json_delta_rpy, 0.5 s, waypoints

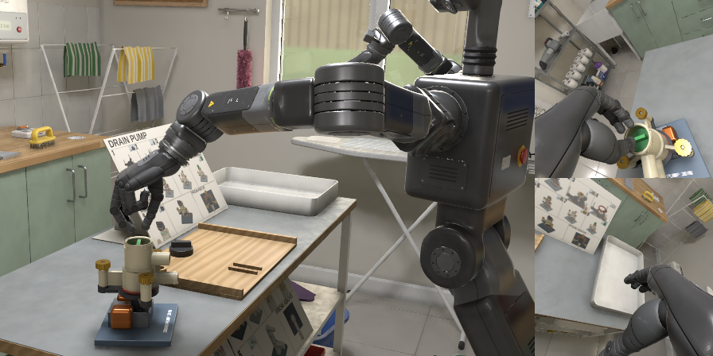R 392 -190 370, 0 0 -100, 100 0 0, 96, tips 15 -12 123, 21 106 124, 4 106 125, -13 107 122, -28 104 102. L 354 594 203, 4 0 -100, -60 -80 -2, 11, tips 15 -34 124, 24 -60 126, 6 -60 126, -10 -40 61, -22 -39 55. Base. Camera -451 1282 539, 59 -77 -23, -79 -61 4

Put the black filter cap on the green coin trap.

{"right": {"position": {"x": 0.1, "y": 0.2, "z": 0.0}}, "left": {"position": {"x": 4.2, "y": -6.4, "z": -0.6}, "rotation": {"roll": 0.0, "pitch": 0.1, "yaw": 0.1}, "grip": 0.29, "thumb": {"thumb_x": 0.2, "thumb_y": 10.9, "thumb_z": 0.0}, "index": {"index_x": 0.0, "index_y": -10.0, "index_z": 0.0}, "middle": {"middle_x": 1.0, "middle_y": -10.4, "middle_z": -0.1}, "ring": {"ring_x": 0.0, "ring_y": 0.2, "ring_z": 5.5}, "little": {"little_x": 0.4, "little_y": -0.2, "little_z": 3.9}}, "base": {"forward": 0.0, "left": -0.2, "turn_left": 0.0}}
